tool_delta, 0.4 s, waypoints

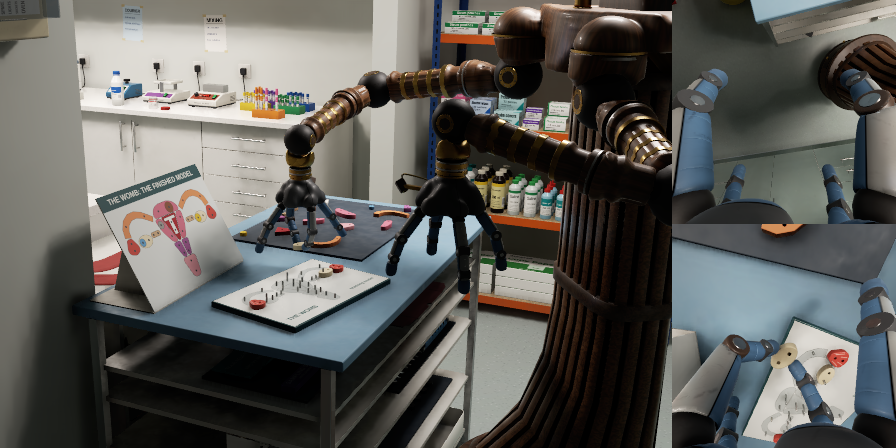R -88 698 2161, 1 100 1, 51 0 -86, 26, tips 0 -23 179, 131 0 170, 0 23 179, -125 0 172. L 220 540 1535, 0 100 0, -16 0 99, 195, tips 0 110 179, 110 0 179, 0 -110 179, -110 0 179. Base. Camera 774, 0 29 96, 100 -1 0

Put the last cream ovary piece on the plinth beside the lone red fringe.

R396608498500499476485t500503498i500500500m500494497r499500500 L500500500500500500500 B500500500
